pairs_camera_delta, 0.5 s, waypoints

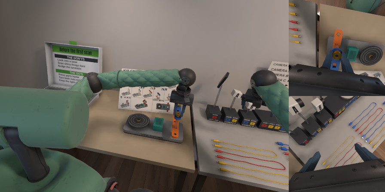R 570 71 788, 36 66 66, 71 26 -65, 110. L 182 93 834, -6 86 50, -96 -19 20, 27. Base. Camera 679, 6 -86 -50

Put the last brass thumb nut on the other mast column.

R: position x=+0 y=+0 z=+0 | L: position x=+0 y=+1 z=+0 rotation rx=-3.7 ry=+51.9 rz=+30.5 grip=-8 | base forward=+0 left=+0 turn_left=+0.0
